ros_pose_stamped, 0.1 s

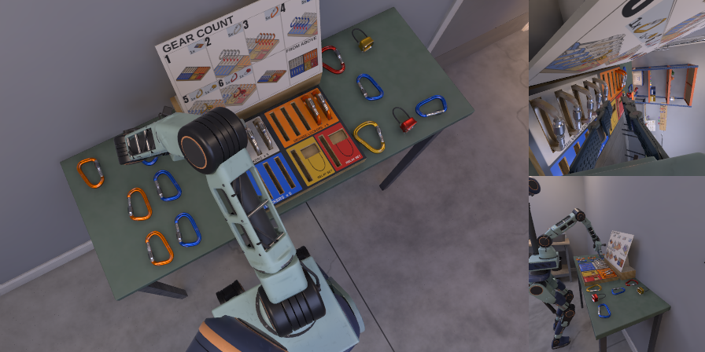R 484 -94 132, -8 -92 -39, 15 -40 91, 24. Base. Camera 30 56 1143, 28 -15 -95, -47 -88 0
pose: {position: {x: 0.4841, y: -0.0938, z: 0.1322}, orientation: {x: 0.832, y: 0.042, z: -0.077, w: 0.548}}
gripper: {position: 0.0240}
base: {forward: 0.0000, left: 0.0000, turn_left: 0.000}

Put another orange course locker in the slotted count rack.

pose: {position: {x: 0.4740, y: -0.0296, z: 0.1322}, orientation: {x: 0.824, y: -0.139, z: -0.024, w: 0.549}}
base: {forward: 0.0000, left: -0.0002, turn_left: 0.000}
